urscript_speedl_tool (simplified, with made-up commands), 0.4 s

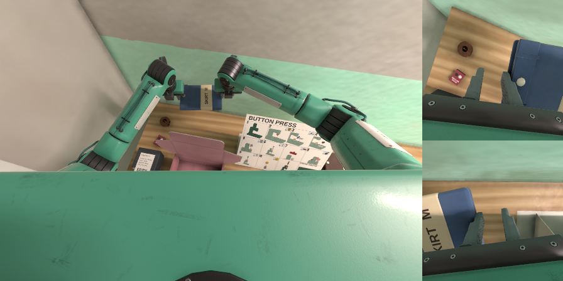R 73 632 530, 3 95 31, 100 -3 -2, 30. L -166 627 516, -1 95 32, 100 1 1, 30. Base. Camera 1695, 0 90 43, 100 0 0

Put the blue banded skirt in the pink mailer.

right: speedl(in_tool([0.031, -0.020, -0.175, 0.00, 0.01, 0.02]), a=5)
right: rq_move(180)
left: speedl(in_tool([0.038, -0.022, -0.171, 0.00, 0.01, 0.03]), a=5)
left: rq_move(180)
set_base([0.000, 0.000, 0.000])
